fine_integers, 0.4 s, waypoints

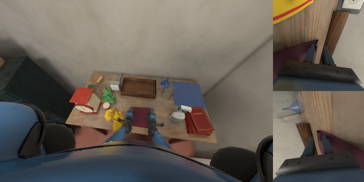R 437 -100 33, 88 0 -47, -47 0 -88, 28. L 437 98 33, 88 0 -47, 47 0 88, 28. Base. Camera 101 8 870, 55 7 -83, 12 -99 0
43660,-9998,3274,-15612,15610,-9411,2818,43681,9830,3264,15578,15606,9413,2762,0,0,0

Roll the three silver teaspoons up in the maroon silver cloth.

41242,-10080,5236,-16933,16964,-8047,2818,41316,9739,5256,17029,16943,8075,2762,0,2,0
